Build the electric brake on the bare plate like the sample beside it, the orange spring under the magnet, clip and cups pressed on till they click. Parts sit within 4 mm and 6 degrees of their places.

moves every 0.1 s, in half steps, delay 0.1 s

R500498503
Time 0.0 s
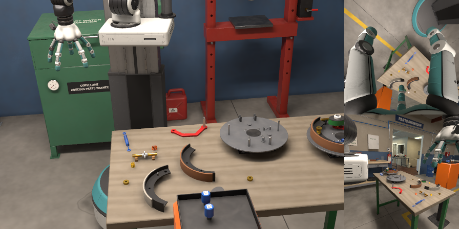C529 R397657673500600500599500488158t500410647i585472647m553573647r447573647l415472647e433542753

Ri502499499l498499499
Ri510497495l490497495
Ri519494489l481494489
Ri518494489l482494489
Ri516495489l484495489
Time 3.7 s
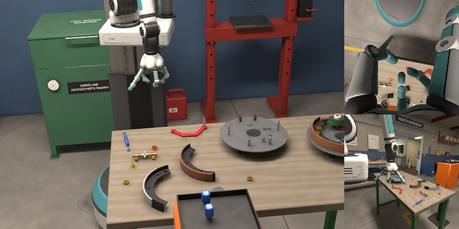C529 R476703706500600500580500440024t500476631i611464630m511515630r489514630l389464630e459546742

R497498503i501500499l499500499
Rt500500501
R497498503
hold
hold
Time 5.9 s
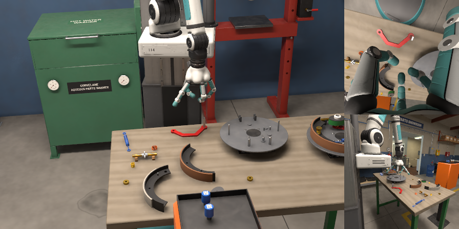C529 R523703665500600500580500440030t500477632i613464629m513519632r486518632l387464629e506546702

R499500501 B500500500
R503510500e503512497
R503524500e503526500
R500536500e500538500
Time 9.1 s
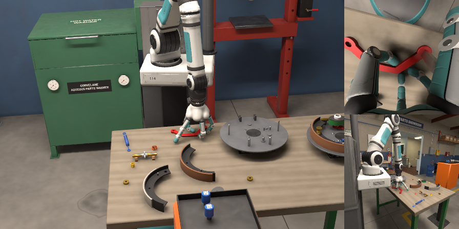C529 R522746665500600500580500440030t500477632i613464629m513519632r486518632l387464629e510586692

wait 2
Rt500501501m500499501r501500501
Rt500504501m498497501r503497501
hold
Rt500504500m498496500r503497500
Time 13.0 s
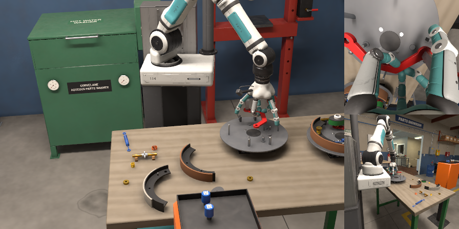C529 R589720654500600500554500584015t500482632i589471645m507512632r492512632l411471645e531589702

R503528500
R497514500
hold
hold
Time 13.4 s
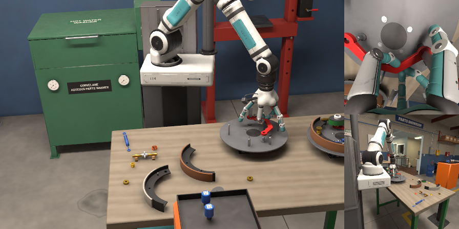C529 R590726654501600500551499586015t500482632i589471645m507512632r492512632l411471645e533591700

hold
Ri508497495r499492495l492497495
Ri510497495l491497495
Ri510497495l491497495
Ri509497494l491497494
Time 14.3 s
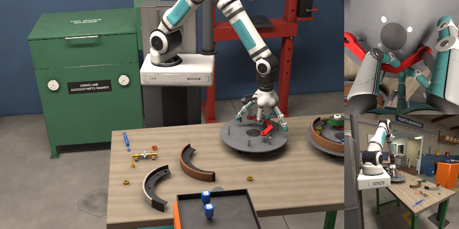C529 R590726654501600500551500586015t500482632i604466636m507512632r492512632l395466635e533591700

hold
hold
R499500504
R499502507500498500500
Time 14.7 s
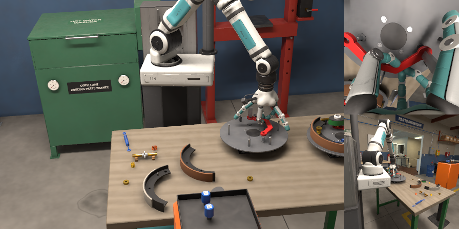C529 R590726654501600500551500586015t500482632i609465632m507512632r492512632l390464630e533591700

R499502507
R499504504
R497506503
R499506501
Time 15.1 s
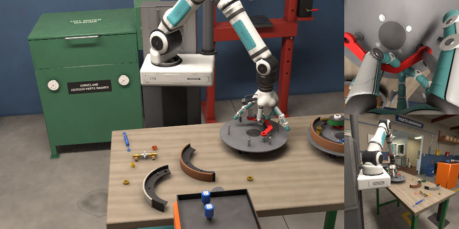C529 R590728655501600500550499587015t500482632i609465632m507512632r492512632l390464630e534592700

R499504501
R499504501
R497504500
R497506500
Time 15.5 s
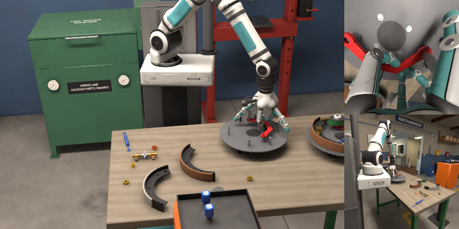C529 R590729655501600500550499587015t500482632i609465632m507512632r492512632l390464630e534593699

R499508501
R497510503
R499510501
R499510501
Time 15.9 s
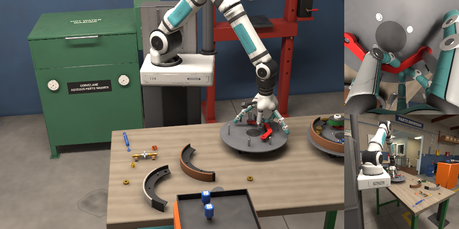C529 R590732655501600500550499587015t500482632i609465632m507512632r492512632l390464630e536594698

R499506501
R497502503
R497500503
hold
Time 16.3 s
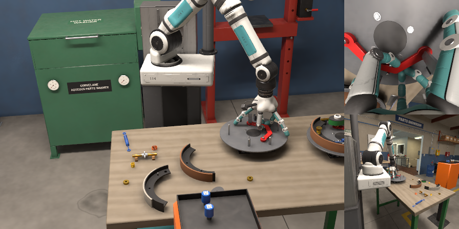C529 R590733655501600500550499587015t500482632i609464631m507512632r492512631l390464630e536595698

hold
Rt500505497i501500499m500495497r500496498
R499498501t500501500i500501500m500500501r500500501
Rt500499500i499500500m500501500r500501500
Ri500500501m501501500r499501500
Rt500499499i500499500
Rt500499500m501501500r499501500
Rt500497500m502502500r498502500
R499494501t500497500
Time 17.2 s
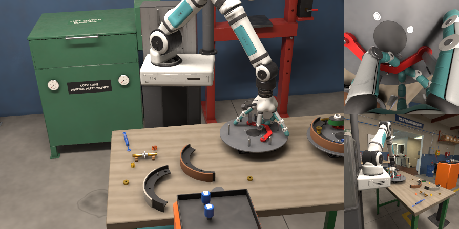C529 R590733655501600500550499587019t500480632i609464632m508513632r491514632l390464630e536595698

R499484501m502502500r498502500
R499472501t500500501i502500499m503503500r498503500l499499500
R499462501t500502501r498502501
R499456501i502500499m502502501
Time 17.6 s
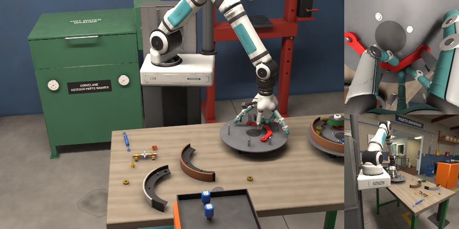C529 R590729655501600500550499587025t500477632i610464631m511516632r489516632l388464630e534592699

R497460500t500501500i502499498r499501501l499500500
R497468500
R499482501
hold
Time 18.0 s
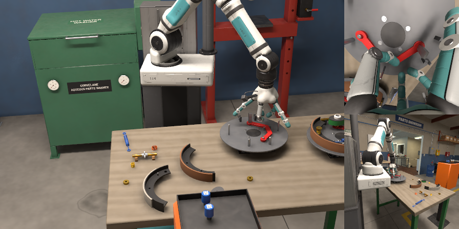C529 R590722655501600500550500587026t500479633i612463629m512517633r488517633l387463629e531589702

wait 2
Rt500499500m501500500
Rt500492506m505507506r495507506
Rt500471516m517524516r483524516
Rt500447516m530542516r469542516
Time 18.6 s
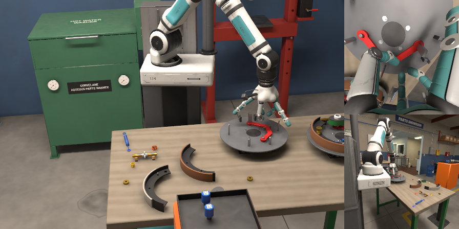C529 R590722655501600500550499587035t500474636i612463629m515521636r485521636l387463629e531589702

Rt500448508m532543508r468543508
Rt500459498m525534499r475534499
Rm514519496r486519496
hold
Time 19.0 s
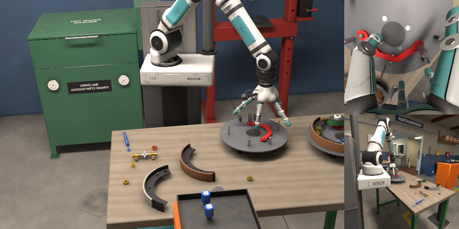C529 R590722655501600500550499587152t500415648i612463629m549567649r451567648l387463629e531589702

hold
R494486500500504500500t500503500m500500499r500500499
R488474495500510500500t500512500m498497500r503497500
R474466484500522500500t500514500m496494500r505494500
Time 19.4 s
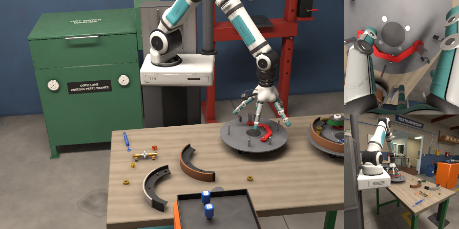C529 R589720655500600500552499585158t500412647i612463629m552572647r448572647l387463629e530588702

R458466472500536500500m494492500r506492500
R439472460499552501500t500506500m494491500r506491500
R426480451499564501500t500504500m494491500r506491500
R421488450499570501500t500504500m494492500r506491500
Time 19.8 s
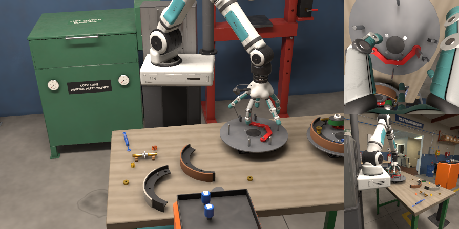C529 R579714648500600500576500565136t500426647i612463629m545562647r455562647l387463629e522585702

R424492450499572501500t500504500m494491500r506491500
R426496451500572503500t500505500m493491500r507491500
R426496451500572503500t500506500m493491500r507491500
R427498452499572504500t500507500m493491500r507491500
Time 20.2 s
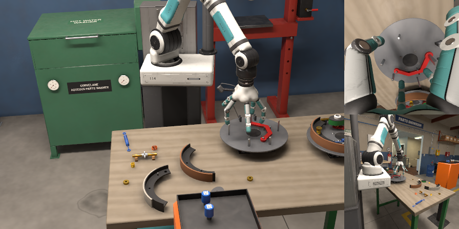C529 R563713636499600500599501517115t500432647i612463629m538552647r463551647l387463629e516584698

R427498455499574504500t500508500m494491500r507491500
R430498455500574503500t500508500m493491500r507490500
R430498455499574501500t500508500m493491500r507490500
R430498455500574503500t500508500m493490500r507490500
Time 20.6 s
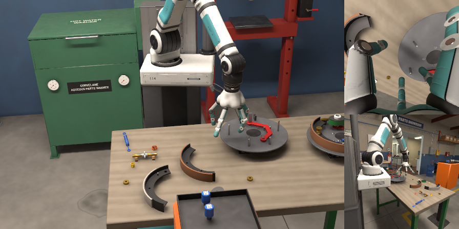C529 R548713626498600501593503462091t500441647i612463629m530541647r471541647l387463629e511585694

R430498455500574503500t500509500m493490500r507490500
R431498456500574503500t500510500m493490500r507490500
R431498456501574501500t500511500m493490500r507490500
R431498456501574501500t500511500m493490500r507490500
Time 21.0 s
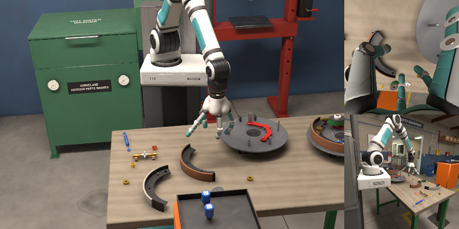C529 R533713616497600504558505419064t500452647i612463629m522530647r479529647l387463629e506587688

R431498456501576501500t500511499m493490499r507490499
R431498456501576501500t500511499m496495499r504495499
R430498455500574500500t500511500m496495500r504495500
R430498455500574500500t500511500m497496500r502497500
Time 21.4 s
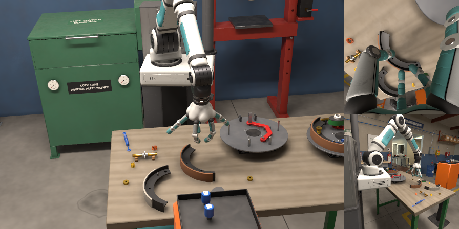C529 R518713606500600506505506400040t500466646i612463629m515520647r486520646l387463629e500590682

R430498455501574501500t500511500
R430498455501574501500t500504498i500500501m497496498r503496498
R430498455501574499500t500501500m500499500r500499500
R427500455501574499500t500502500
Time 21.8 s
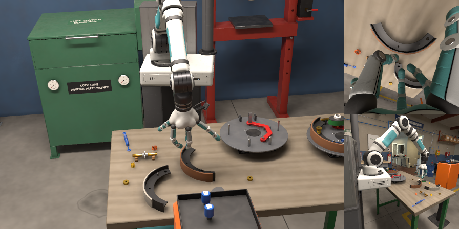C529 R503713596503600507451508413026t500476646i613463629m512516646r488516646l387463629e494595676

R426504454500572500500t500504499i499501501m498497499r502498499
R426506454500572500500t500511495i496502503m494492495r506493495l503501503
R426508454499572499500t500501500i501500499m500501500r500501500l500500499
R424514453499572499500t500498502
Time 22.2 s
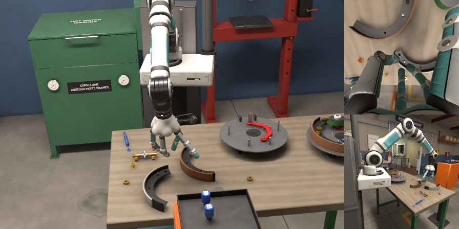C529 R488714585508600505413509451015t500483643i610464631m509512644r491513644l388464630e486601670

R424520453499568499500
R431530456499562499500l496499496
R442538463499552499500l496499496
R461544478500536500500
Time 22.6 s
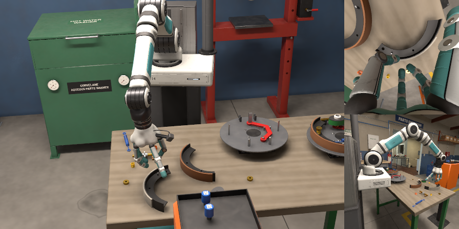C529 R473720575510599500401510498025t500479646i613463629m512517646r488517646l390464632e479610663

R480542490500522500500
R491528498
R497514500
R499506501
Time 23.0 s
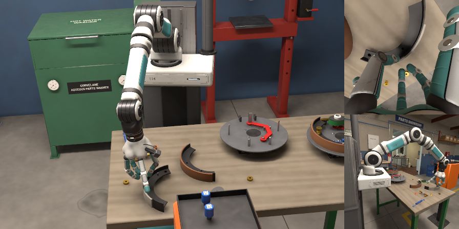C529 R468728572510599499401510512025t500479646i613463629m512517646r488517646l390465632e477615660

R500502503
hold
hold
hold
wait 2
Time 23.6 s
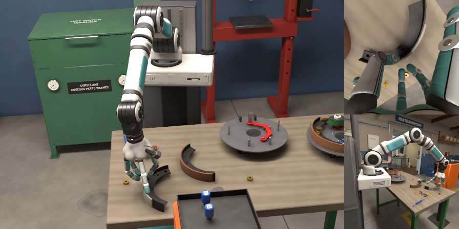C529 R469729572510599499401510512025t500479646i613463629m512517646r488517646l390465632e477615660

hold
R501498501
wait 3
R497504503
R499510504500502500500
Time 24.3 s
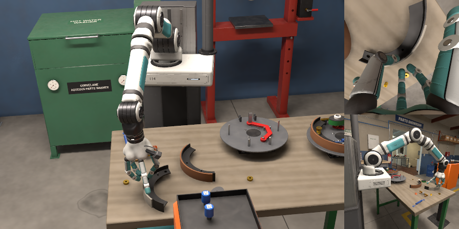C529 R469729572510599499401510512025t500479646i613463629m512517646r488517646l390465632e478615660

R499520504
R500524503
R500526503
R499520501499500499500
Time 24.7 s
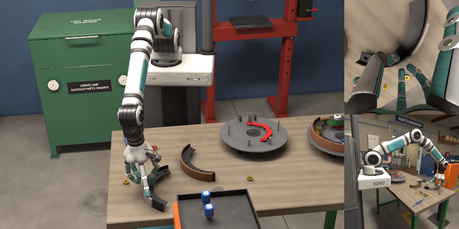C529 R469733572510599499401510513025t500479646i613463629m512517646r488517646l390465632e477617658

R499514501
R497508503
R499504504
R500502503
